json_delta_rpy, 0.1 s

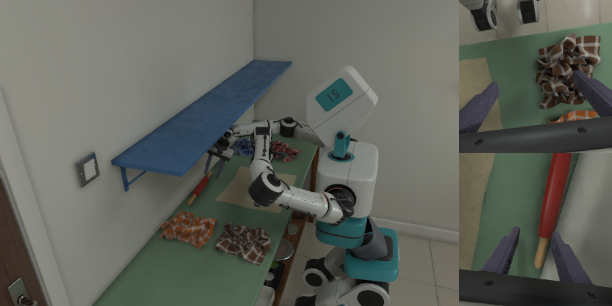R 708 -161 59, 34 4 -94, 93 11 34, 54. L 345 141 189, 0 0 -100, 0 100 0, 128. Base. Camera -15 1346 999, 34 -83 -44, -93 -36 -4

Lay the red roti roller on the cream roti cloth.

{"right": {"position": {"x": 0.6, "y": 0.5, "z": -0.1}}}
